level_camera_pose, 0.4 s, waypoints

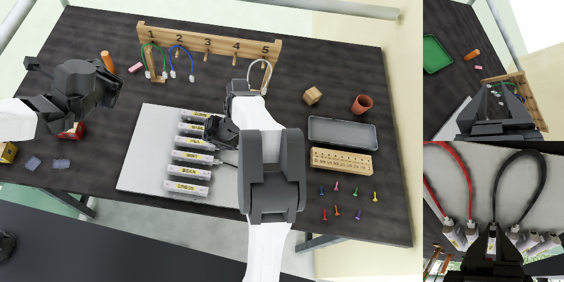R 59 761 367, -41 91 7, -14 1 -99, 14. L -284 569 499, 14 47 87, 46 -81 36, 30. Camera 781, 3 89 45, 100 -3 0
R515690342459591507486501401014 L429642375514547587546419536030

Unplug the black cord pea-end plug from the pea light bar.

R533690340478597508474502403004
